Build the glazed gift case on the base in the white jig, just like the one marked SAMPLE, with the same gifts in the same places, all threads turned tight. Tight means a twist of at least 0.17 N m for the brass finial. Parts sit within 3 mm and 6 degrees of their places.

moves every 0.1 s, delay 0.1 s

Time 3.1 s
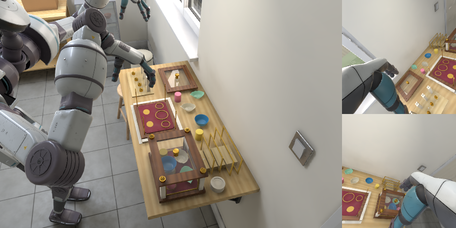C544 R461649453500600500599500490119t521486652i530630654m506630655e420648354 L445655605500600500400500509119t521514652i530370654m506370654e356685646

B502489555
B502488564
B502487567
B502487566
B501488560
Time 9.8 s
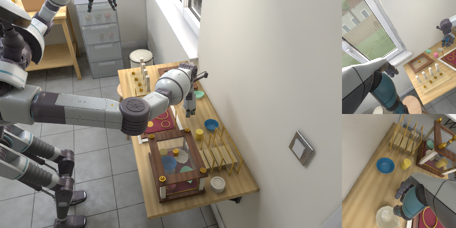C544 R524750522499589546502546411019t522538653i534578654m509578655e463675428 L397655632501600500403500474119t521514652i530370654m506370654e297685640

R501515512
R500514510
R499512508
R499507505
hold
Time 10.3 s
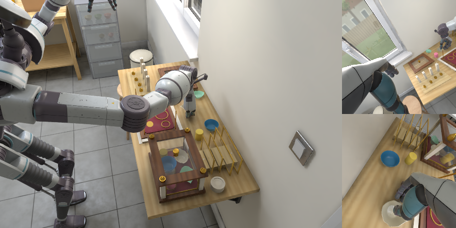C544 R525758527498589546501546411019t522538653i534578654m509578655e462679435 L397655632500600500403500474119t521514652i530370654m506370654e297685640

hold
hold
Rt500504500i500498501m500496500
Rt500506500i500497501m500495500
Ri500495500m500494500
Rt500505500i500493500m500494500
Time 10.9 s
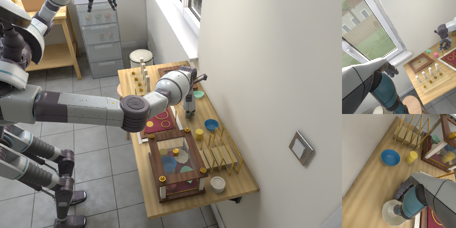C544 R525758528499589546502546411014t522541653i534576655m509575655e461679436 L397655632500600500403500474119t521514652i530370654m506370654e297685640

Rt500505500i500494500m500494500
Rt499505500i500494500m500494500
Rt499505500i500493500m500495500
Rt500501499i500498499m500499499
R499495500500498500500t501504498i499497498m500498498
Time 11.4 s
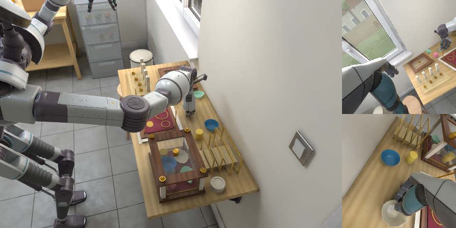C544 R525758528499589546502546411000t521548654i534568655m509567655e461679436 L397655632500600500403500474119t521514652i530370654m506370654e297685640

R498486498500496500500t501509497i499497498m500496498
R492480494500490500500t501511497i499496499m500495498
R482480489500481500500i499496499
R476484486500474500500i499495498m499495498
R475486485500472500500e503488466
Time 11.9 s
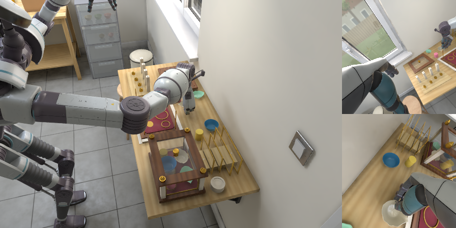C544 R521751525492589545516546412000t522550653i534567655m509566654e463676428 L397655633501600500403500474119t521514652i530370654m506370654e297685640

R476488485500471501500e502488469
R476490486500471501500e500490471
R476492487500471501500e499492473
R477492487500471501500e499492475
R477493487500471501500
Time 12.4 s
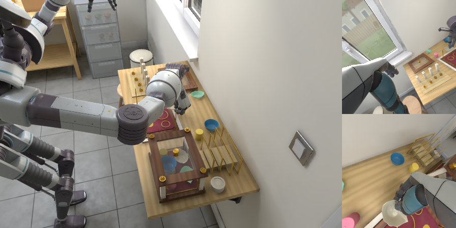C544 R506745517471589534559545433000t521550653i534566654m509566655e463670412 L397655632501600500403501474119t521514652i530370654m506370654e297685640

R477493488500471501500
R476495487500472501500
R475496487500472501500e497493478
R474497487500471500500e496493478
R473497487500471500500e495496478
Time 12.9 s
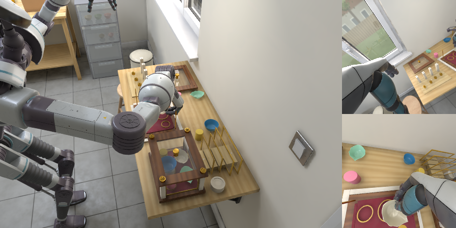C544 R493742509457589514585545472000t521550653i534566654m509566655e462667399 L397655632501600500403500474119t521514652i530370654m506370654e297685640

R472502486500472501500e495499479
R472508486500473501500e495501480
R477513488500478501500e495504485
R487518493500485501500e496507492
R495517498500492501500
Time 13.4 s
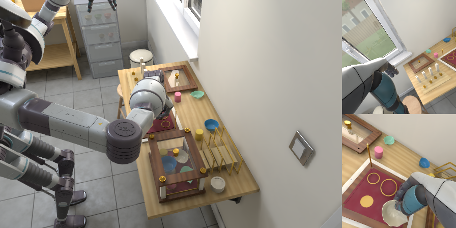C544 R479745501456590491588544516000t521550653i534566654m509566655e459667389 L397655632501600500403501474119t521514652i530370654m506370654e297685640

R499509500
hold
hold
hold
hold
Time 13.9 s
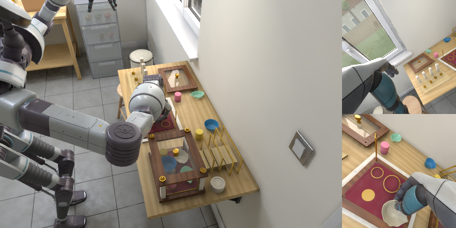C544 R477749501456589488586545523000t521550653i534566654m509566655e458668388 L397655633500600500403500474119t521514652i530370654m506370654e297685640

hold
hold
R501502501500499502500
R501504501499498503500
R501504501498497503500
R502504501498498503500
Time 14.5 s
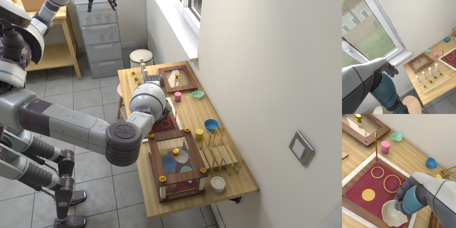C544 R477750501454588487585547524000t521550653i534566654m509566655e459669389 L397655632501600500403500474119t521514652i530370654m506370654e297685640

R501504501
R500504500
R500504499
R500504500
hold
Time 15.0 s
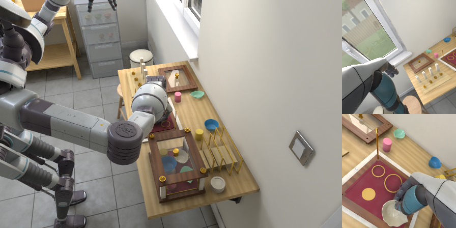C544 R478752501452587485583550524000t521550653i534566654m509566655e459670391 L397655632500600500403500474119t521514652i530370654m506370654e297685640

hold
R500500500
hold
Rt500507498i499497499m500496498
Rt500502499i500499499m500499499
Rt500499500i500501500m500501500
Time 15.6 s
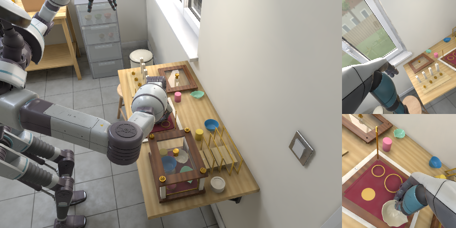C544 R478752501452587485583550524000t521550653i534566654m509566655e459670391 L397655632501600500403500474119t521514652i530370654m506370654e297685640

hold
Rt500499500i500501500m500501500
Rt500499500i500501500m500501500
Rt500497500i500503500m500503500
Rt500493500i500507500m500508500
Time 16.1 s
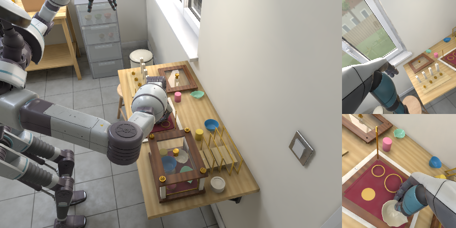C544 R478752501452587485583550524000t521548653i534568654m509567655e459670391 L397655632500600500403500474119t521514652i530370654m506370654e297685640

Rt500492500i500508500m500509500
Rm500508500
Rm500508501
Rm500508502
Rm501509502
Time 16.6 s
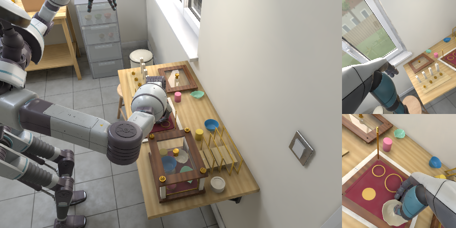C544 R477752501453587485583550524015t521539653i534577654m509572653e459670391 L396655632501600500403501474119t521514652i530370654m506370654e297685640

Rm501509503
Rm501510503
Rm501510503
Rm500511503
R503501500m500511504
R508492501m500511504
R512483502m501511504
R510478503m500502501e503487503
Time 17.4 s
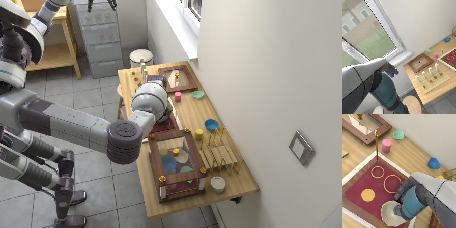C544 R479749502453587485583550524020t521539653i534577654m509583656e459670391 L397655632501600500403500474119t521514652i530370654m506370654e297685640

R505478502m500494498e503486502
R501485501m500492497
R500494500m500494498
hold
hold
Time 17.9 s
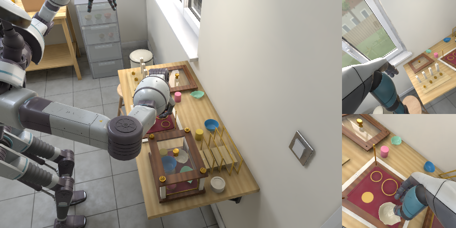C544 R481742502453587485583550524018t521539653i534577654m509577654e460665392 L396655632501600500403500474119t521514652i530370654m506370654e297685640

hold
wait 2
Li501500500
Li502500500m502500500
Li503500500m503500500
hold
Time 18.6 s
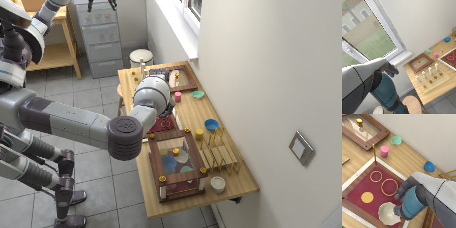C544 R481742502452587485583550524017t521539653i534577654m509577654e460665392 L397655632501600500403500474119t521514652i531371654m507370654e297685640

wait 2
Li501500500
hold
R500493499500499500500 L503505497498501499500t500497501i500506501m500503500
R500481498500498499500 L509513492495503498500t500494501i500510501m500507500
R501468495501496497500 L517521486492504497500t500491501i500512500m500510500
R502458489501495496500 L523525480490506496500t500489501i500510500m500511500
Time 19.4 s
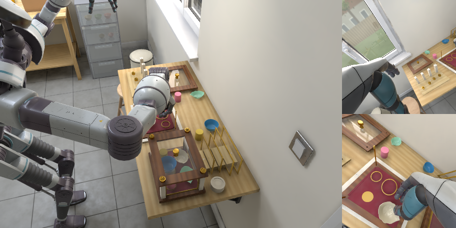C544 R481739502453587484583550526017t521539653i534577654m509577654e460663391 L398657631502600496403501476116t522511653i533377655m509373654e297687639

R504454480501494496500e494475477 L528526475490508497500t500489500i500510500m500511500
R505456472502493496500e490475469 L532524473491510498500t500489500i500510500m500511500
R506462464502493496500 L536522473494512499500t500490500i500511500m500511500
R506468458502492496500 L539522474496514500500t500490500i500511500m500511500
R506475462502493497500 L535518479498512501500t500489500i500511500m500511500
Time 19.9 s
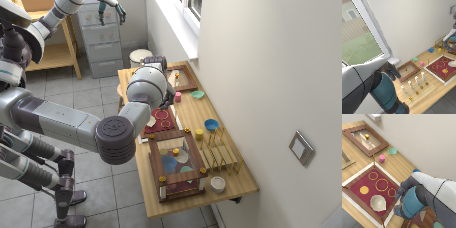C544 R483716490463591482583541537017t521539653i534577654m509577654e455652377 L414670617503598481400501492082t522494653i533394655m509390654e300690639

R505486474501496498500 L524512487500509501500t500490500i500511500m500511500
R503493483501497499500 L516508492500506500500t500491500i500511500m500511500
R502494486501497499500 L513507494500505500500t500491500i500511500m500511500
R502494486500497499500e492495486 L513506494500505500500t500491500i500511500m500511500e501471505
R503494484500498499500 L513506494500505500500t500490500i500511500m500511500e505476504
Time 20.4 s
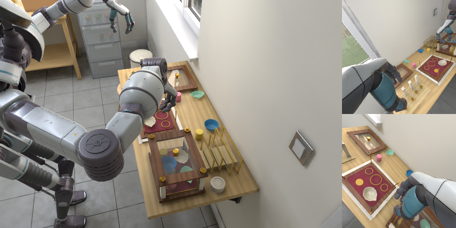C544 R485708476469593482581536545017t521539653i534577654m509577654e448650363 L427677610497598480400498509050t522480653i533411655m509408655e303675643

R503494483501498499500 L513506493500505501500t500490500i500505500m500511500e516499502
R503495481501497498500 L516509491500507501500t500489500i500504500m500505500e530524499
R504495479501496498500 L520509491501508501500t500498500i500501500m501500500e541535496
R505494477502496498500 L521510491502509502500t500497499i500504499m500502499
R504495476502496498500 L520510489502509502500t500498500i500501500m500502500
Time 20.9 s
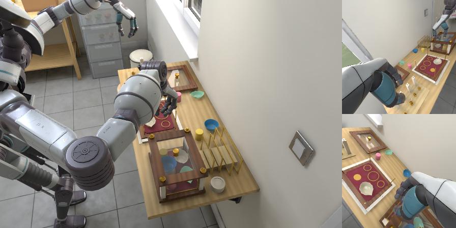C544 R487705466473595481580533550017t521539653i534577654m509577654e442649354 L435681606492598481402496521025t522466654i533421655m509420655e315678644

R505494467502495497500 L525512485503512502500t500499500m500501500
R506493456503493496500 L534517480503517503500t500494499i500502500m500501500
R508494448504491496500e462501460 L542521477504521504500t500498500i501500500e566517485
R510496446504491496500e460500461 L544522475505522504500t500497500i500501500e565510483
R510498446504491496500e459502464 L542521476506522503500t500501500i500499500
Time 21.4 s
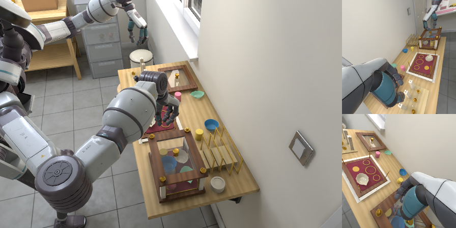C544 R490702446481597483575525561017t521539653i534577654m509577654e428650338 L450689597483598489412490546019t522462653i534424654m509422654e343690638

R508499447504491496500e459504467 L541522477506522503500t499500500i500499500
R508499447505492496500e460503471 L540522477506522502500i500499500
R508501447505492497500e462503475 L540523476506523502500
R509502446504492497500e465502479 L540522477507523501500
R509504446504493497500e467502482 L540523477507523500500
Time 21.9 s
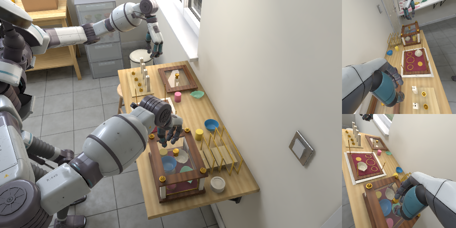C544 R495701418491599490565514574017t521539653i534577654m509577654e407651321 L472701585476597508439479576020t521462653i534422655m509422654e375693625

R509505447504493497500e471501485 L539525477507523500500e543493471
R509505447504493497500 L539524477507523500500e541489472
R509507448504493498500 L538525478506522499500e539490470
R508508449503494498500 L537526478506522498500
R507506457502495498500 L537525478506522498500
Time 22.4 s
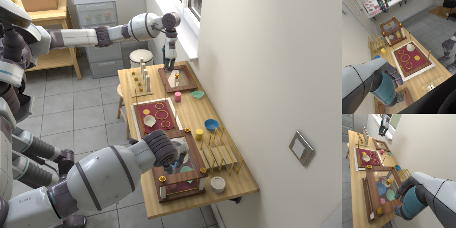C544 R500704390498600497555504583017t521539653i534577654m509577654e392652314 L493714574483595528476469592020t521462653i534422655m509422654e398689608

R505506469502496499500 L537527478506521498500
R503503482 L536527479506521497500
R501501493 L536528480506520496500
L535530480505519496500
L533530481504519496500
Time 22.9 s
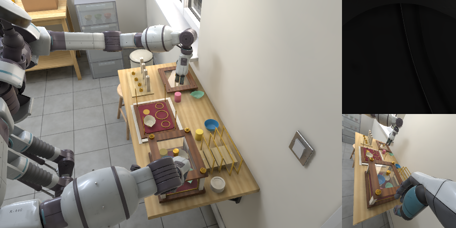C544 R503706375500600500550500586017t521539653i534577654m509577654e388652312 L514729562500591541512459591020t521462653i534422655m509422654e416686588

L531532482504518496500
L528534484504516496500
L520531488503513496500
L512526494502509497500
L505517498501505498500
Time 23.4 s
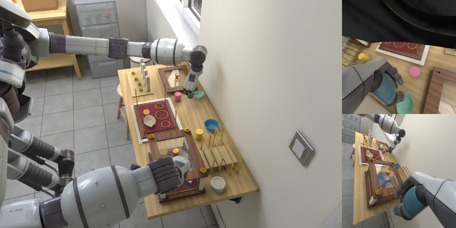C544 R503706375500600500550500586017t521539653i534577654m509577654e388652312 L530745553518588544536452580020t521462653i534422655m509422654e426685569

hold
hold
L500500500
hold
hold
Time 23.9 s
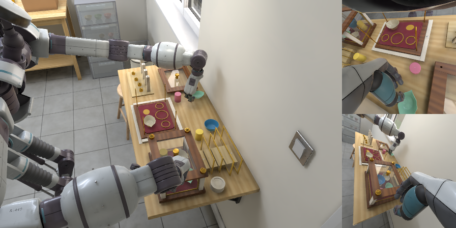C544 R502706376500600500550500586017t521539653i534577654m509577654e388652312 L531749553521587544539451578020t521462653i534422655m509422654e426686567

hold
L502506504499500500500
L504512508
L505515510
L505515509
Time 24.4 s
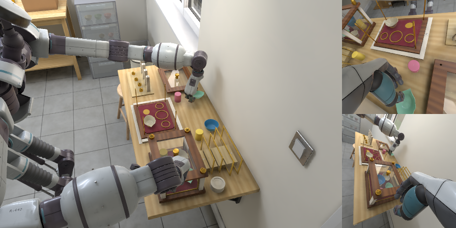C544 R502706376500600500550500586017t521539653i534577654m509577654e388652312 L532753555521588543539452579020t521462653i534422655m509422654e427686565

L504513509
L503511507
L502506504500500499500
hold
hold
